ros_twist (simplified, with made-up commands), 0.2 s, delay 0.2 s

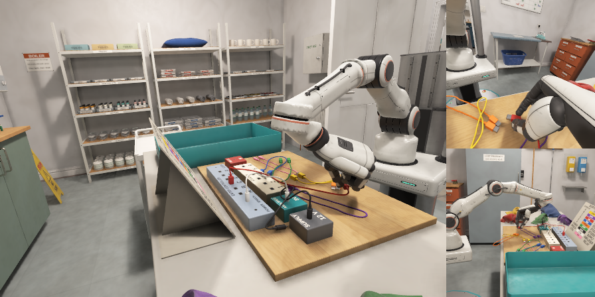R 569 74 73, -39 -21 -90, -58 82 6, 0, tips 21 51 176, 23 81 178, 9 63 90, -14 60 80, -31 59 73. Base. Camera 1209 407 388, -53 -80 -29, -82 57 -6

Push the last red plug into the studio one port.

twist: {linear: {x: 0.004, y: -0.006, z: 0.030}, angular: {x: 0.02, y: -0.05, z: -0.04}}
gripper: {position: 0.000}
thumb: {thumb_x: 0.000, thumb_y: 0.000, thumb_z: 0.000}
index: {index_x: 0.000, index_y: 0.000, index_z: 0.000}
middle: {middle_x: 0.000, middle_y: 0.000, middle_z: 0.000}
ring: {ring_x: 0.000, ring_y: 0.000, ring_z: 0.000}
little: {little_x: 0.000, little_y: 0.000, little_z: 0.000}
cmd_vel: {linear: {x: 0.000, y: 0.000}, angular: {z: 0.00}}
